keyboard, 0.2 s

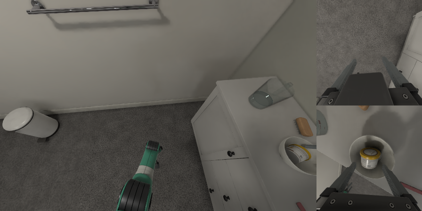R 690 532 28, -28 94 21, 37 31 -88, 80. L -27 826 72, 0 100 0, 94 0 34, 80. Base. Camera 1538, 0 88 47, 100 0 0

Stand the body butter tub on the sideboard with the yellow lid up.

R> a6 f17 w5
